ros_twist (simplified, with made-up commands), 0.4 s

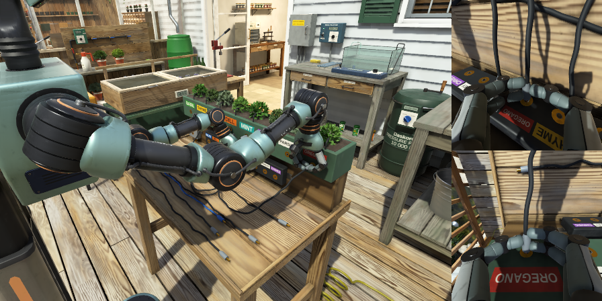R 684 -280 170, 13 1 -99, -9 100 0, 5, tips 0 -12 130, 12 8 130, -12 10 132. L 669 30 51, 26 -44 -86, -2 89 -46, 5, tips 0 12 130, 12 -9 131, -12 -11 132. Base. Camera 46 -707 629, 52 71 -47, 80 -60 -3

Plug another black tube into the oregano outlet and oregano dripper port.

right_twist: {linear: {x: 0.018, y: -0.001, z: 0.000}, angular: {x: 0.01, y: -0.03, z: 0.00}}
right_gripper: {position: 0.000}
right_thumb: {thumb_x: 0.000, thumb_y: 0.002, thumb_z: -0.003}
right_index: {index_x: 0.000, index_y: -0.003, index_z: -0.004}
right_middle: {middle_x: 0.000, middle_y: -0.001, middle_z: -0.002}
left_twist: {linear: {x: 0.017, y: -0.001, z: -0.002}, angular: {x: 0.01, y: -0.05, z: 0.02}}
left_gripper: {position: 0.000}
left_thumb: {thumb_x: 0.000, thumb_y: 0.000, thumb_z: 0.000}
left_index: {index_x: 0.000, index_y: 0.000, index_z: 0.000}
left_middle: {middle_x: 0.000, middle_y: 0.000, middle_z: 0.000}
cmd_vel: {linear: {x: 0.000, y: 0.000}, angular: {z: 0.000}}
